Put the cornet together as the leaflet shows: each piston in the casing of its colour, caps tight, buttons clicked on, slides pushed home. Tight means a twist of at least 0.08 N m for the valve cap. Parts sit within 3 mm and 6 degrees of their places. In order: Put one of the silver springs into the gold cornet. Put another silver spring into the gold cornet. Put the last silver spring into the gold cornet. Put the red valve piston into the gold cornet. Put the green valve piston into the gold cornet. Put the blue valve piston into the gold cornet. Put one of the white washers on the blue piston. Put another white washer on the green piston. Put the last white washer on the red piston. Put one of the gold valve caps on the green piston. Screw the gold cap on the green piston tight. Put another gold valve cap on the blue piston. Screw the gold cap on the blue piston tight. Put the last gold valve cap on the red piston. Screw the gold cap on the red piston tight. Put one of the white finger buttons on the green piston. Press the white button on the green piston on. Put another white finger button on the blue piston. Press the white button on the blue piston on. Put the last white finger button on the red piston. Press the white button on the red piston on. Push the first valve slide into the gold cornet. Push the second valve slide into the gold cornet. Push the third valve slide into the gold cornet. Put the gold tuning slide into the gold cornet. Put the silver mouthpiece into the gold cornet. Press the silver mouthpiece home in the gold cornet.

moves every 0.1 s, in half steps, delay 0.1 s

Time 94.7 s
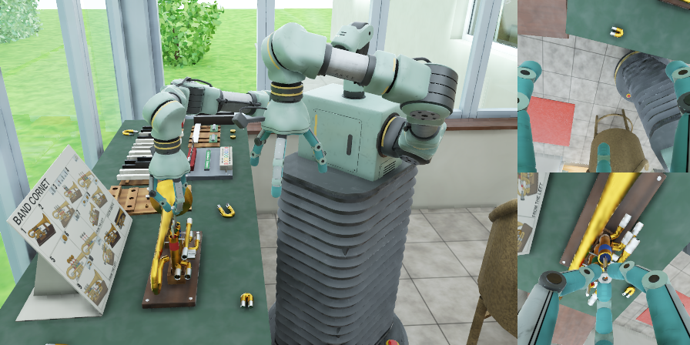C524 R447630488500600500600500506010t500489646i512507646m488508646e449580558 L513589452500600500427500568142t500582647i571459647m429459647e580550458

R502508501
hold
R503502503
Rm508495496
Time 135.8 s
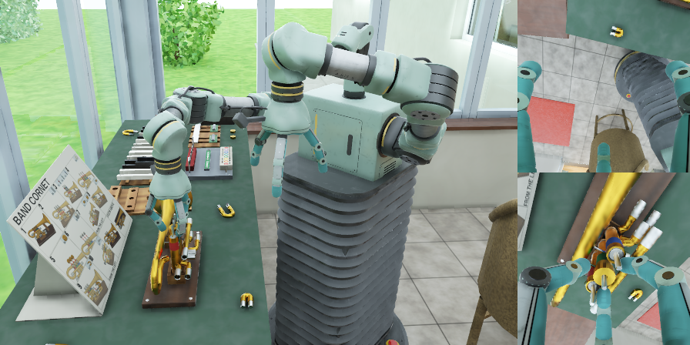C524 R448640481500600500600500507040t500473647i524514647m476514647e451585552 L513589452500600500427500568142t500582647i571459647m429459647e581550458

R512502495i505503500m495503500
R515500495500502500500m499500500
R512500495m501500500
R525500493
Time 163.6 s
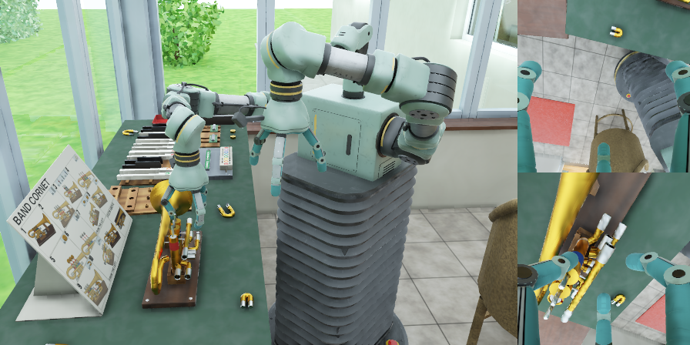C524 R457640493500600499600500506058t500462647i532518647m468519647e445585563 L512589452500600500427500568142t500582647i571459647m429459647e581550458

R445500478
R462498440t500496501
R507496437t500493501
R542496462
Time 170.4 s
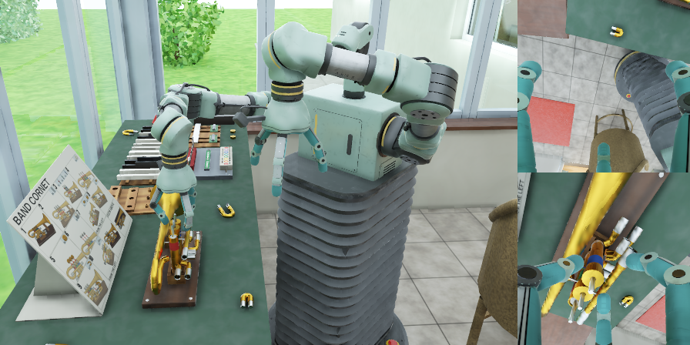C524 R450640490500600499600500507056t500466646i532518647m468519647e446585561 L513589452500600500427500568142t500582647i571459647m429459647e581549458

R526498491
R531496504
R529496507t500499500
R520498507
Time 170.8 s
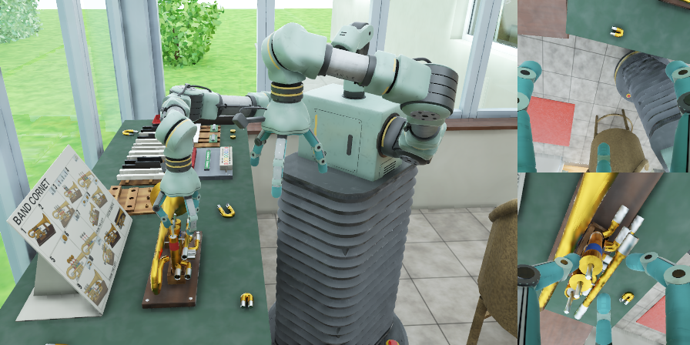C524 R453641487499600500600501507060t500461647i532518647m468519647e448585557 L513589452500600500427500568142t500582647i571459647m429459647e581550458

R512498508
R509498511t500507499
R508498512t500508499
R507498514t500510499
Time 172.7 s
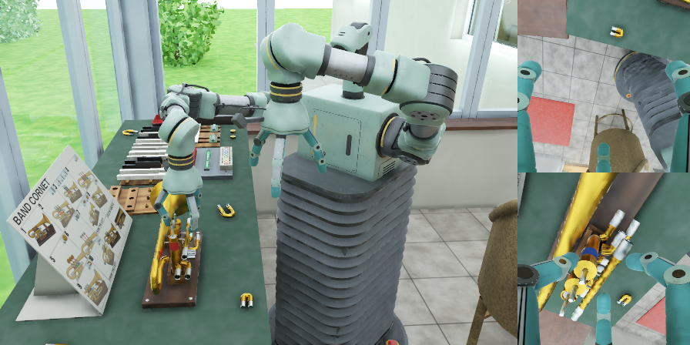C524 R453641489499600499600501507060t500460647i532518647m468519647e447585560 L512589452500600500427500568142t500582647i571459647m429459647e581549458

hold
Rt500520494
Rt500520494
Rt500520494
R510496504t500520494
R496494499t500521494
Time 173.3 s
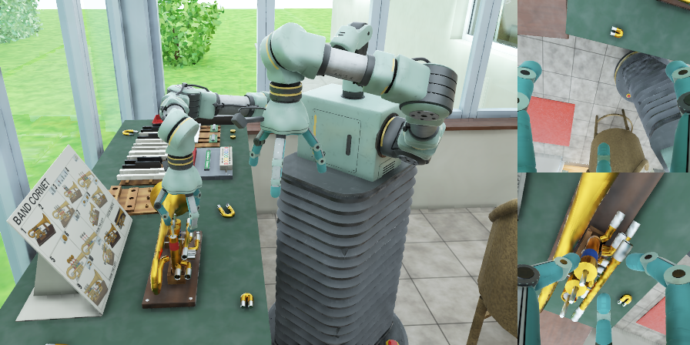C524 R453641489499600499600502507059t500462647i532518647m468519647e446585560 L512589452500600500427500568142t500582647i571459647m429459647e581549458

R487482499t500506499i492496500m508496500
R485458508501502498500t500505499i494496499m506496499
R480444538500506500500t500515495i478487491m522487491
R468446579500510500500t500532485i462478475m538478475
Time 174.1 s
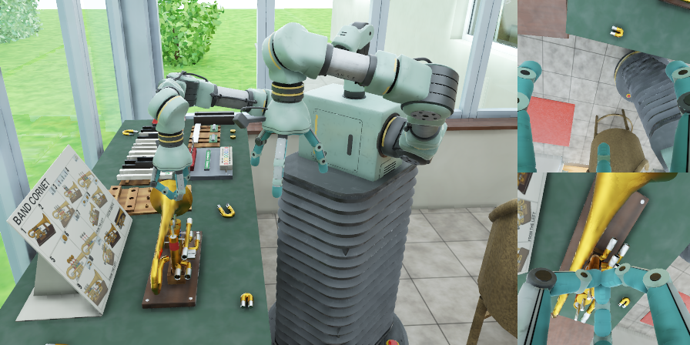C524 R445631505499600500600501500000t500490637i506501636m495501635e442579575 L513589452500600500427500568142t500582647i571459647m429459647e581550458

R450480653501520498500
R450492653501520498500t500499500
R450508653500520500500i501501501
R450524651502520501500t500499500
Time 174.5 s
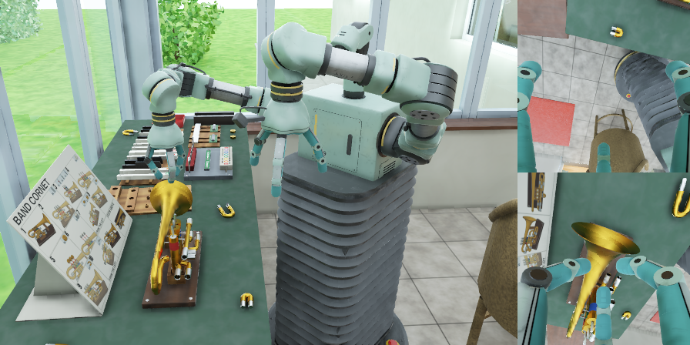C524 R436627530500600499599500488035t500475647i523512646m478513646e438579600 L512589452500600500427500568142t500582647i571459647m429459647e580550458

R450540648502520501500
R454556643503520500500
R456570637501520498500
R459580632501518498500
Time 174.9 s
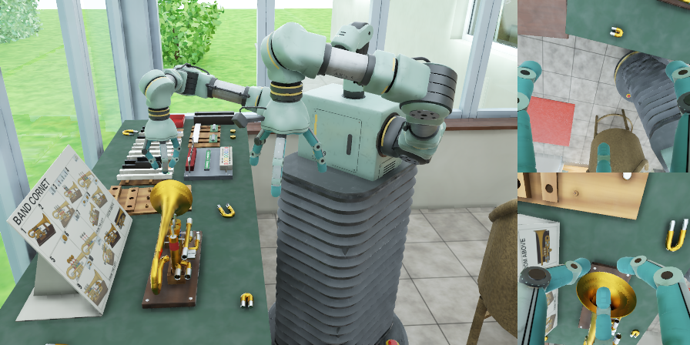C524 R428633555500600499597500477036t500474647i523513647m477513646e439585624 L512589452500600500427500568142t500582647i571459647m429459647e580550458

R459586629500518500500
R458588626502518501500
R460588624502518501500
R462584619502518501500
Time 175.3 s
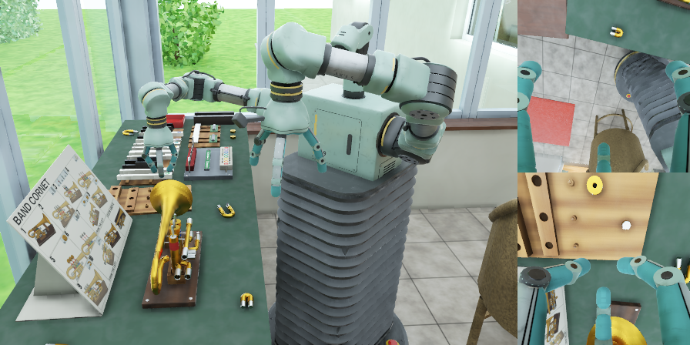C524 R421646574500600500595499468036t500474647i523513647m477513646e444595643 L512589452500600500427500568142t500582647i571459647m429459647e580550458

R467574604502516501500
R475558582500512500500
R484538555500508500500
R492518530
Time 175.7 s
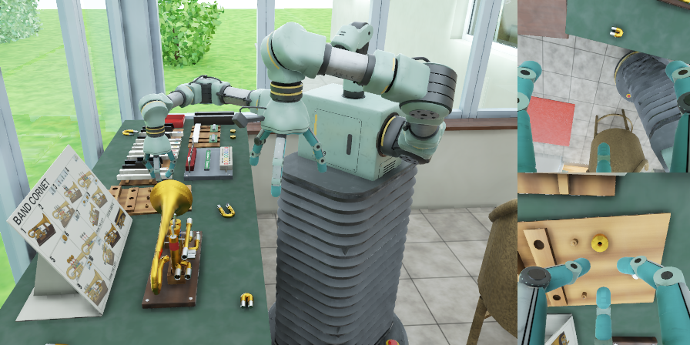C524 R414661595500600500591500458036t500474647i523513647m477513646e451601655 L512589452500600500427500568142t500582647i571459647m429459647e580550458

hold
hold
R503498500
hold
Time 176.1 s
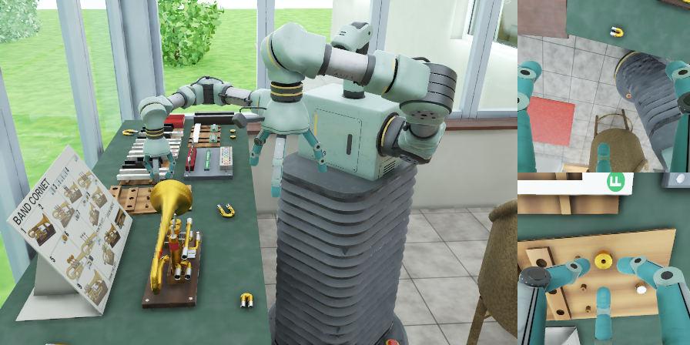C524 R413664598500600500590500456036t500474647i523513647m477513646e453602657 L512589452500600500427500568142t500582647i571459647m429459647e580550458

R503500500
R503510500
R503522500
R503534500500502503500
R503536500t500504500i495498500m503499501
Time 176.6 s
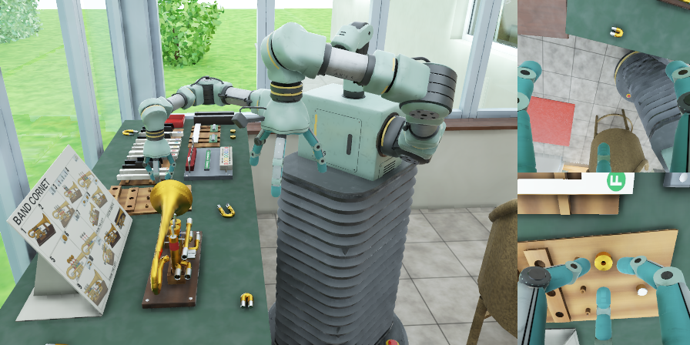C524 R413665598500600500590500456036t500474647i523513647m477513646e453602657 L512589452500600500427500568142t500582647i571459647m429459647e580550458

R503536500t500505500i494497500m503498501
R503532500t500505500m504498500
R503522500t500505500i494497500m505497500
Rt500505500i494497500m505497500
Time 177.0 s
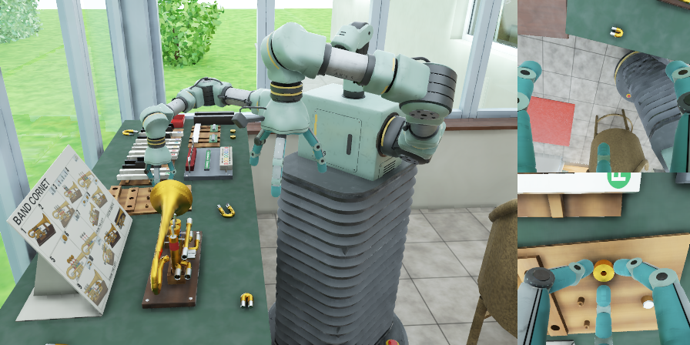C524 R413672598499600500590501455028t500478647i518510647m480511647e452603656 L512589452500600500427500568142t500582647i571459647m429459647e580550458

Rt500505500i494497499m505497500
Rt500501500i497498499m502499499
Rt500504497i493496496m506497496
Rt500505497i492495495m508495495
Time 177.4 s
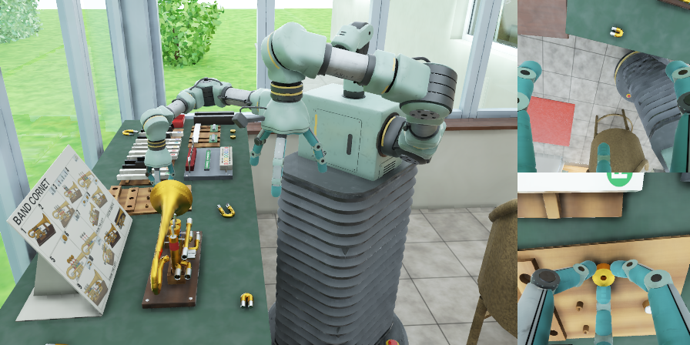C524 R413674598499600500589501455021t500481647i515509648m483510648e452603656 L512589452500600500427500568142t500582647i571459647m429459647e580550458

Ri493497497m507496497
Rt500503499i495498498m505497498
R503496500500500500500
hold
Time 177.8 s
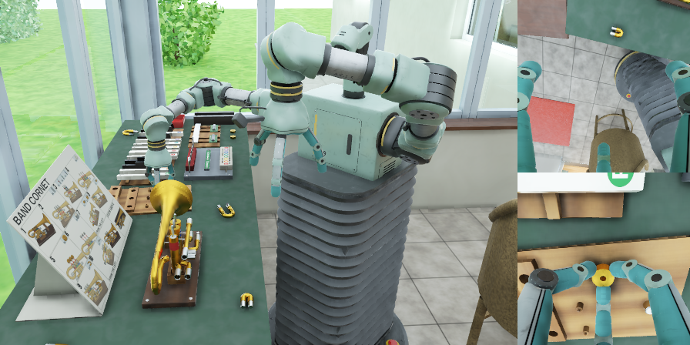C524 R413674598499600500589501455021t500481646i515508647m483509647e452603656 L512589452500600500427500568142t500582647i571459647m429459647e580550458

R503486497
R504468493
R510446474
R519430445
R529416413
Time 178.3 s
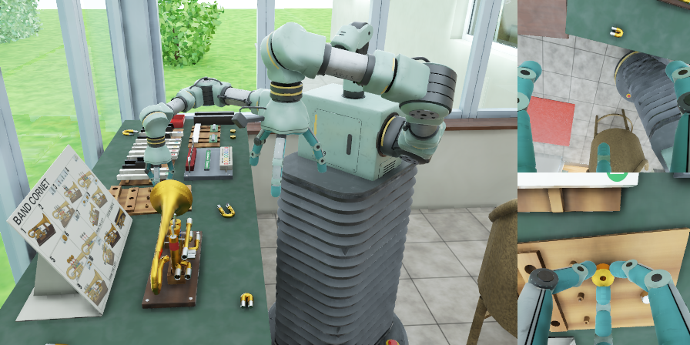C524 R413669596499600500589500455021t500481646i515508647m483509647e452603656 L512589452500600500427500568142t500582647i571459647m429459647e580550458

R536408390e455464423
R539400374e450456408
R543398370e452444397
R543398370e456444387
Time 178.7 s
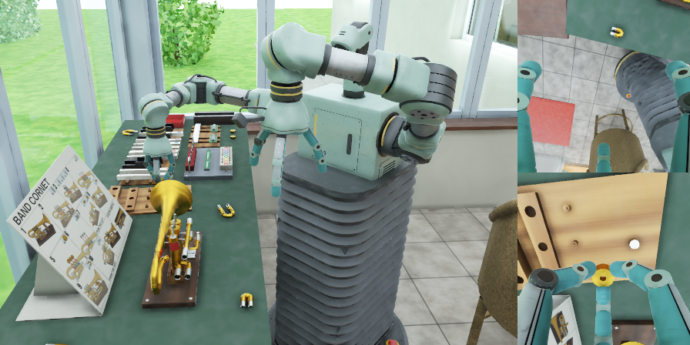C524 R418654578499600500590501455021t500481646i515508647m483509647e446598646 L512589452500600500427500568142t500582647i571459647m429459647e580550458

R543398370e463440382
R543400367
R544406363
R546418357
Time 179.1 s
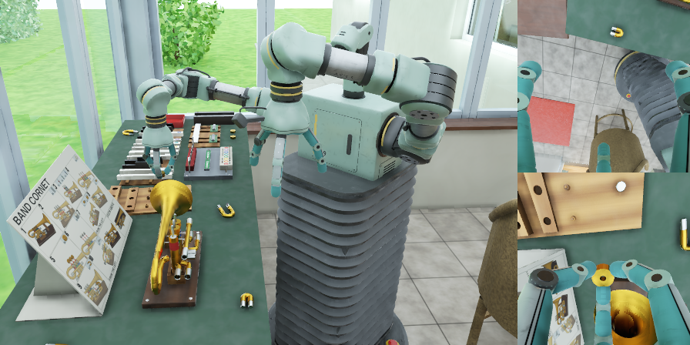C524 R425638556499600500589501455021t500481646i515508647m483509647e439588627 L512589452500600500427500568142t500582647i571459647m429459647e580550458

R547430352
R550444347
R551458342
R551474340
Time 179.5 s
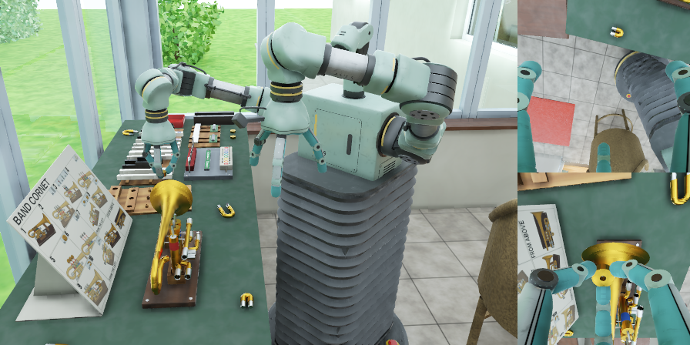C524 R432627531499600500589501455021t500481646i515508647m483509647e437579604 L512589452500600500427500568142t500582647i571459647m429459647e580550458

R551488340
R551498340
R551504340
R551508342t500505498i494498497m506497497
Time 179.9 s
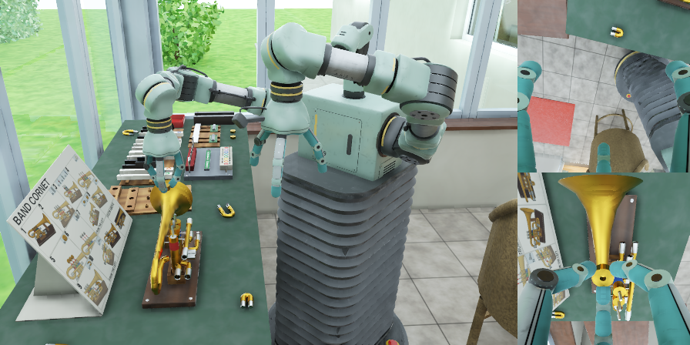C524 R439625508500600501589501455021t500481646i515508647m483509647e442576577 L512589452500600500427500568142t500582647i571459647m429459647e580549458

R547508350i493498497m507496497
R542514374t500506498i493497497
R531520407
R519520445t500505498
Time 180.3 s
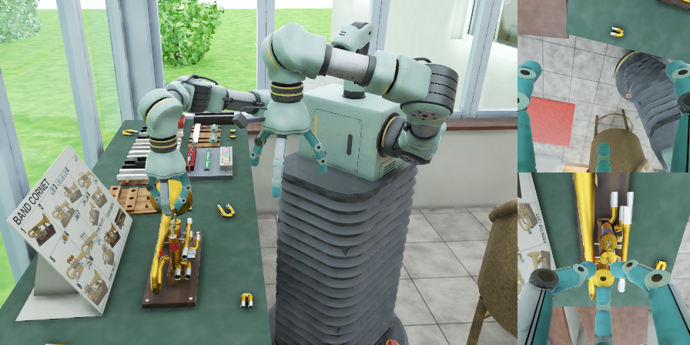C524 R447627480500600501589501455020t500482646i514508647m483509646e454577552 L513589452500600500427500568142t500582647i571459647m429459647e581549458

R508514475m508496497
hold
hold
hold
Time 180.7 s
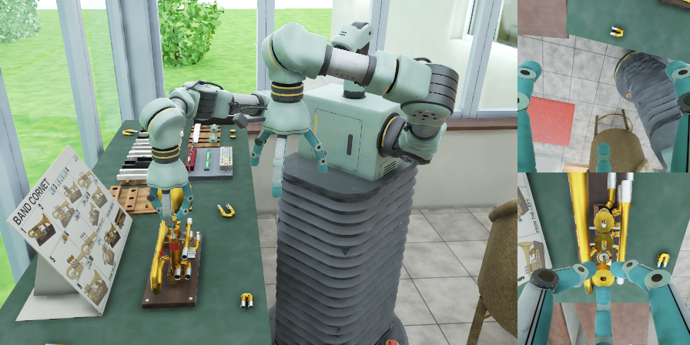C524 R449630475499600500589501455020t500482646i514508647m483510647e459579544 L513589452500600500427500568142t500582647i571459647m429459647e581549458

hold
R502500504
R502502504
R502504504
R502506504
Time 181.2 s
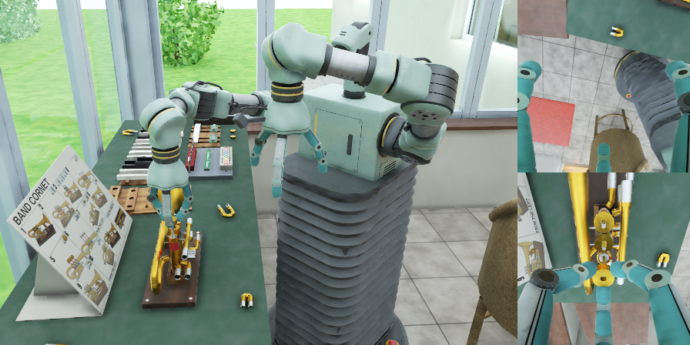C524 R449630475499600500589501455020t500482646i514508647m483510647e458579545 L513589452500600500427500568142t500582647i571459647m429459647e581549458

R502510504
R502512504
R502514504
R502514504
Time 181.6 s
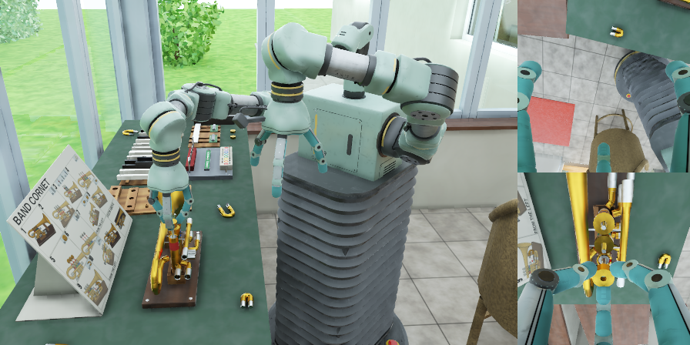C524 R449632475499600500590501455020t500482646i514508647m483510647e458580545 L513589452500600500427500568142t500582647i571459647m429459647e581549458

R502510504
hold
hold
R502492504
R502482504
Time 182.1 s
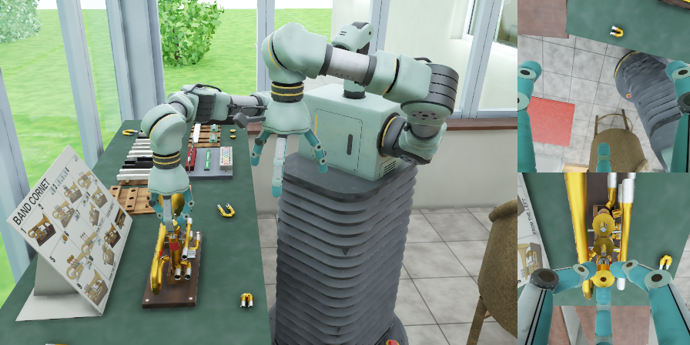C524 R449633475499600500589501455020t500482646i514508647m483510647e457581545 L513589452500600500427500568142t500582647i571459647m429459647e581549458

R502472504
R503468503
hold
R503492503
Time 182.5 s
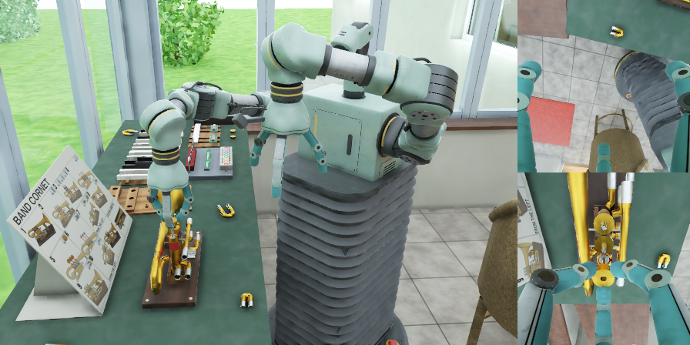C524 R449630475499600500589501455020t500482646i514508647m483510647e458579545 L512589452500600500427500568142t500582647i571459647m429459647e581549458

R500504503
R500508503
R500506503
hold
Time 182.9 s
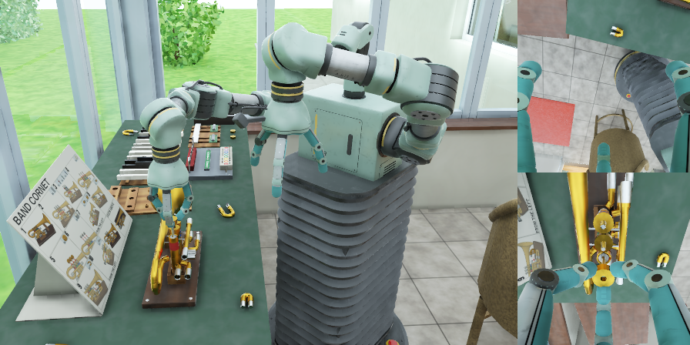C524 R449630475499600500589501455020t500482646i514508647m483510647e458579545 L513589452500600500427500568142t500582647i571459647m429459647e581549458

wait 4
R502498504
R502500504
hold
R503502505
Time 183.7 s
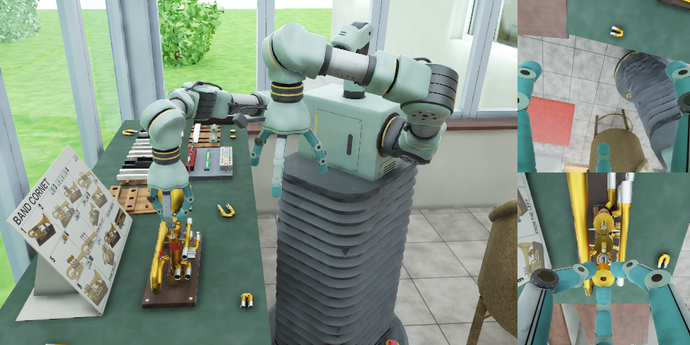C524 R449631475499600500589501455020t500482646i514508647m483510647e458579545 L513589452500600500427500568142t500582647i571459647m429459647e581549458

R503506505
R502510504i493498497m508495496
R500514503
R500514503
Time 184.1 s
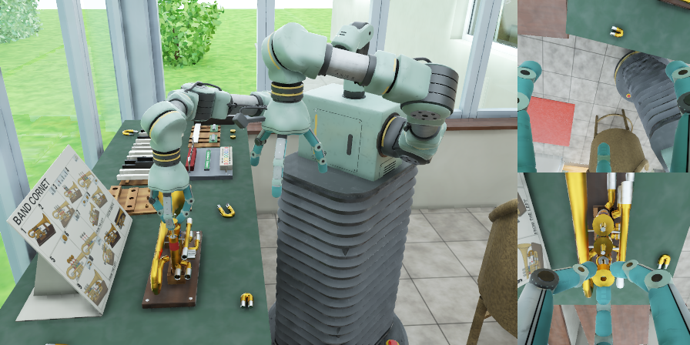C524 R449632475499600500589501455020t500482646i514509647m483510647e457580545 L513589452500600500427500568142t500582647i571459647m429459647e581549458

R502510504
hold
hold
hold
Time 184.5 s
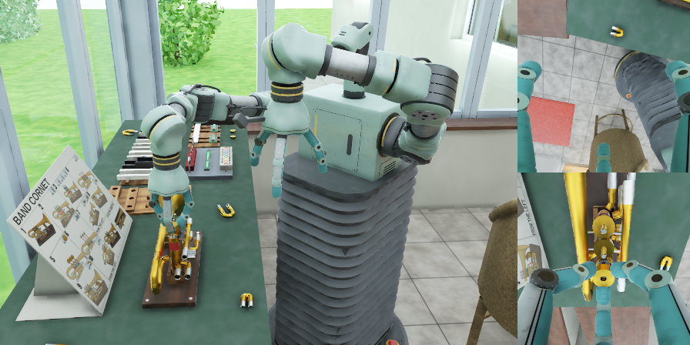C524 R449634475499600500589501455020t500482646i514509647m483510647e457582546 L513589452500600500427500568142t500582647i571459647m429459647e581549458

R503506503
R503512503
R502520501
R500520503
R502522504
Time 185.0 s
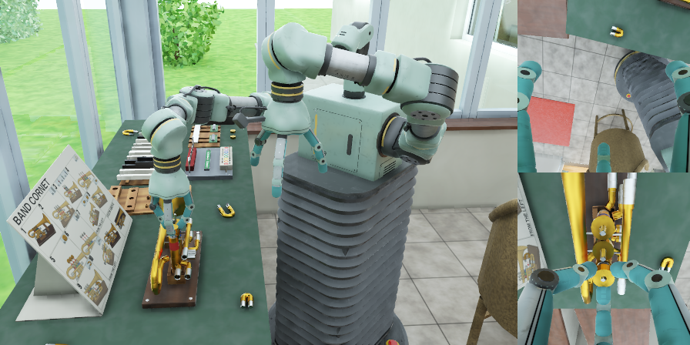C524 R449636475499600500589501455020t500482646i514509647m483510647e456583546 L513589452500600500427500568142t500582647i571459647m429459647e581549458

R502520504t500503499i495498498m506497497
R503514503t500501499i498499499m502499499
Rt500499500i501500500m499500500
Rt500498500i502501500m498501500
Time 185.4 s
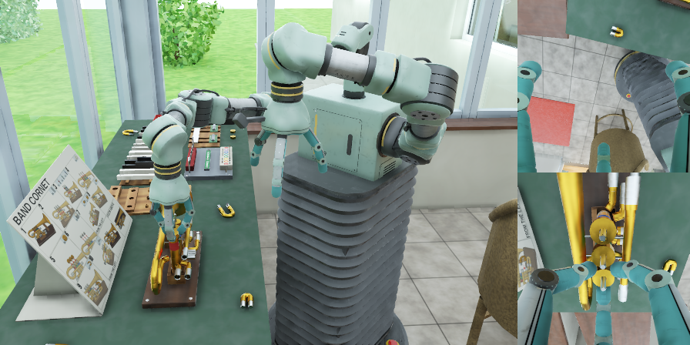C524 R449640475499600500589501455021t500482646i515509647m482510647e456585546 L513589452500600500427500568142t500582647i571459647m429459647e581549458

Rt500497500i503502500m497502500
Rt500496500i504503500m496502500
Rt500495500i506504500m496502500
Rt500496500m498501500
Rt500497500m499501500
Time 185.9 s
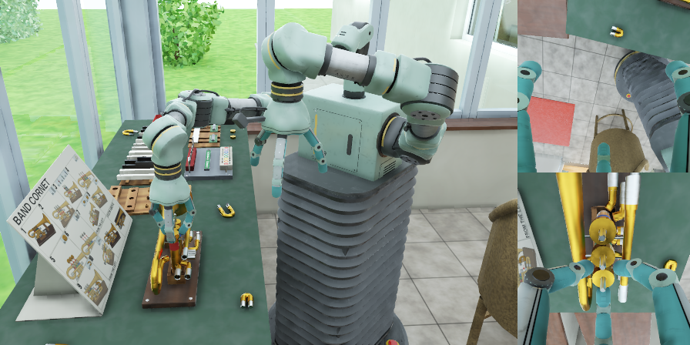C524 R449640475499600500589501455031t500477646i519512647m478512647e456585546 L513589452500600500427500568142t500582647i571459647m429459647e581549458

Ri502500500
hold
hold
R503498500500480500500t500492500i507504500m493504500
R507498495500460500500t500489500i509506500m491506500
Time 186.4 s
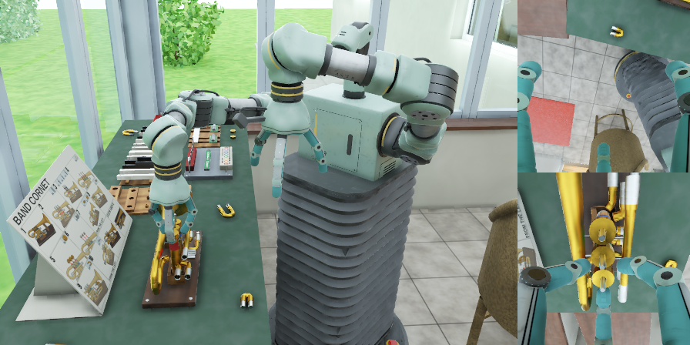C524 R449640475499600500590501456036t500474646i523513647m477513647e456585546 L513589452500600500427500568142t500582647i571459647m429459647e581549458

R511500494498444499500
R511500494498440499500m495503500
R511500494498438499500
R515500492500442500500
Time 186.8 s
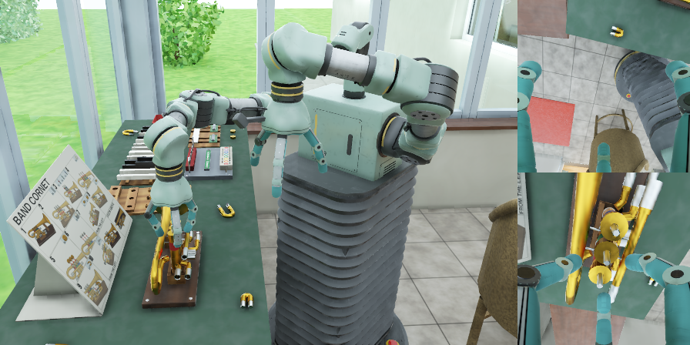C524 R450640474500600500599500484057t500464646i531518647m469518647e457585545 L513589452500600500427500568142t500582647i571459647m429459647e581549458

R543498490500458500500
R567498490
R556496496
R524498506
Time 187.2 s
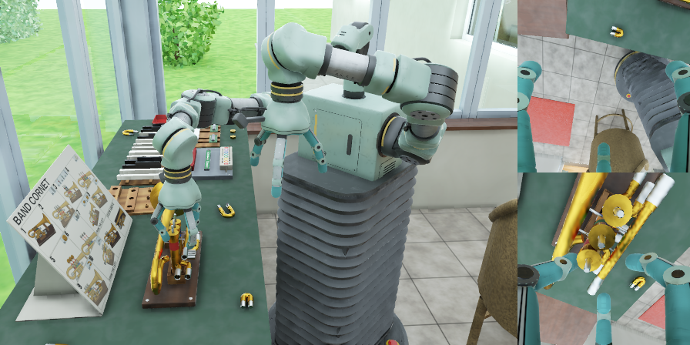C524 R457641471500600500600500507060t500459647i531519647m468519647e458584543 L512589452500600500427500568142t500582647i571459647m429459647e581549458

R500498521
R491498535t500509499
R493498544t500510499
R493500550t500512499
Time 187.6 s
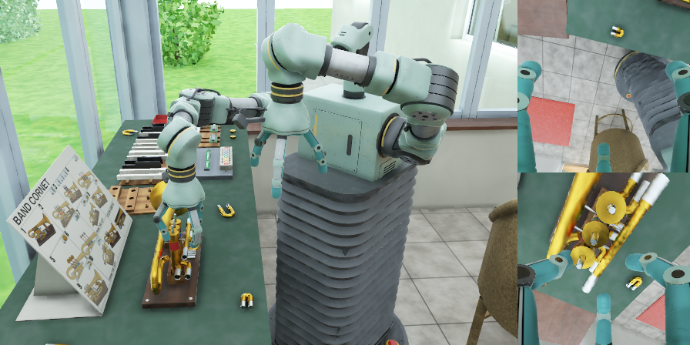C524 R457640473499600499600501509063t500455647i531519647m468519647e457584544 L513589451500600500427500568142t500582647i571459647m429459647e581549458

R480500535t500515498
R462500509t500516498
R472500462t500512497
R498500429t500504499
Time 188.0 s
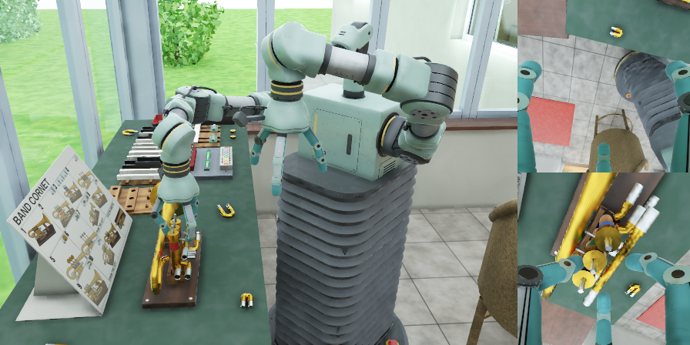C524 R452640478500600499600500507054t500469646i532519647m468519647e453584549 L513589452500600500427500568142t500582647i571459647m429459647e581549458

R540500445t500495501
R564496485t500493501
R548496518
R516494527
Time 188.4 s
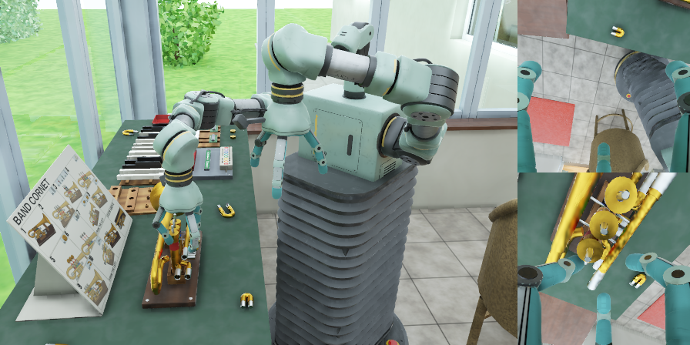C524 R458641470500600500600500507056t500465646i532519647m468519647e460584541 L513589451500600500427500568142t500582647i571459647m429459647e581550458

R489498530
R480500535t500499501
R482500548t500497501
R479500557
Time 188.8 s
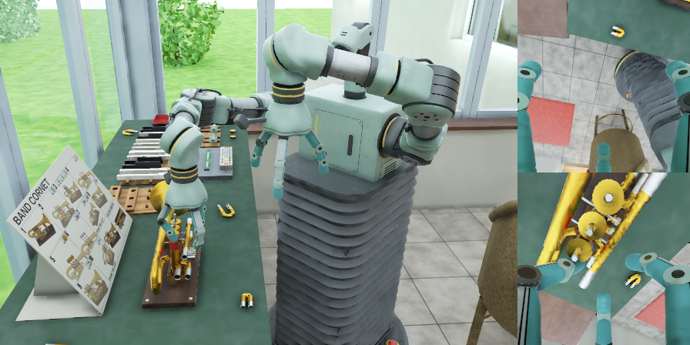C524 R459640471500600498599500510055t500467646i532519647m468519647e457584544 L513590450500600500426499568142t500582647i571459647m429459647e581549458

R461500553t500493502
R439500539t500492502
R446500503t500490502
R500494516498500499500t500489503i498498500m502499500 B500500500
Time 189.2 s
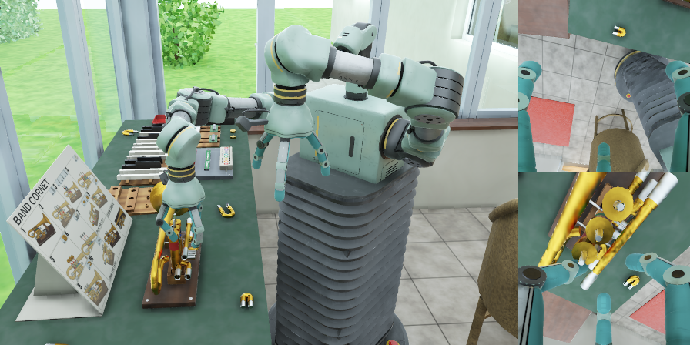C524 R455640472500600498599500514055t500468646i531519647m468519647e454584547 L514590450500600501426499568142t500582647i571459647m429459647e581549458

Rt500499500 L496496510
Rt500504499
Rt500507499
R512500492t500511498
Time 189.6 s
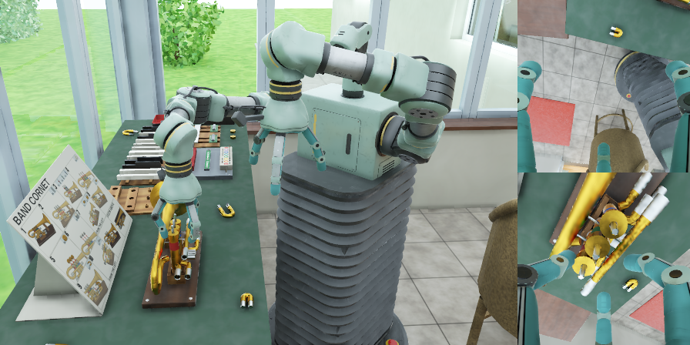C524 R455640475501600496599499515060t500456648i530517647m470518647e455584548 L512589453500600500427500568142t500582647i571459647m429459647e581549458

Rt500513498
R506498505500500500500t500514497
Rt500514497
Rt500514497
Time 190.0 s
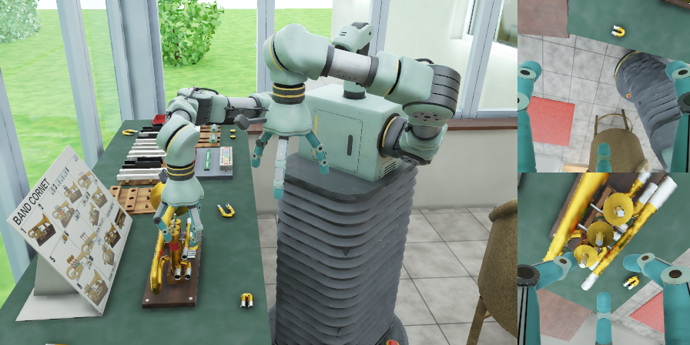C524 R457640472500600496599500516056t500461647i530517647m470518647e455583546 L513589451500600500426500568142t500582647i571459647m429459647e581549457

R506498508t500514497
R503498505501504498500t500511497i502502500m498501500
R499498502504508498500
R493500496506512500500t500509497
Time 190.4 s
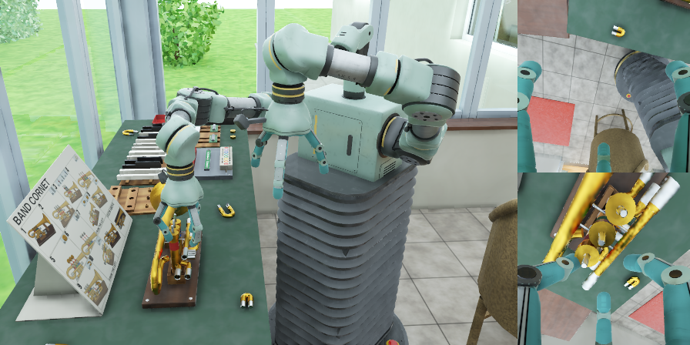C524 R456640472500600496599500516055t500464647i530517647m469518647e455583546 L513589451500600500426500568142t500582647i571459647m429459647e581549457

R488500492506514500500
R485500490506514500500
R484500488506514500500t500504499
R485502490t500500499
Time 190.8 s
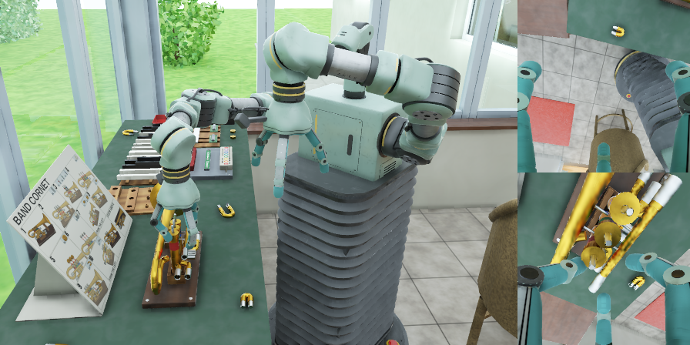C524 R455640471501600499599500510053t500470645i531519647m468519647e458584543 L513589451500600500426500568142t500582647i571459647m429459647e581549457

Rt500495502
Rt500493502
R500498503500502500500t500493502
R500496503
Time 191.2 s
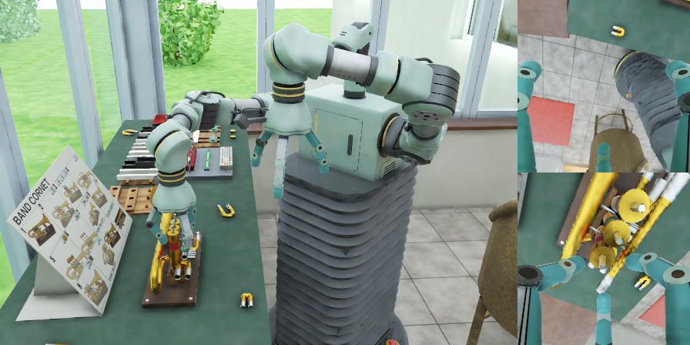C524 R453641469501600501600499506056t500466646i532519647m468519647e461584540 L513589451500600500426500568142t500582647i571459647m429459647e581550457

hold
hold
hold
R511496515499498502500
R517496526
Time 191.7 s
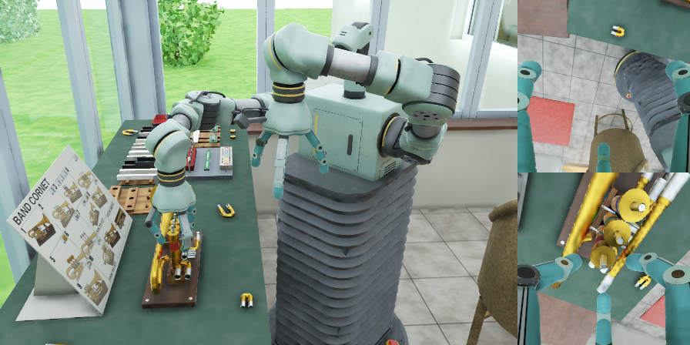C524 R453641469501600501600499506058t500463647i532519647m468519647e461584539 L513589451500600500426500568142t500582647i571459647m429459647e581549457

R516496536499498502500
R510498540
R503498542
R500500543500500500500
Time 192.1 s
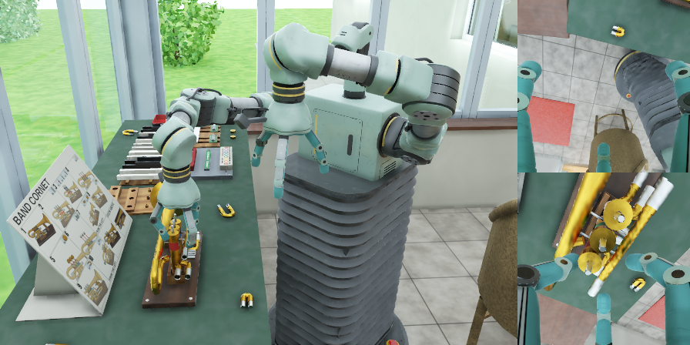C524 R455640473500600500600500507059t500461647i532519647m468519647e457583544 L513589451500600500426500568142t500582647i571459647m429459647e581549457

R488498532t500504500
R474498512t500505500
R475498480
R492498455t500500499
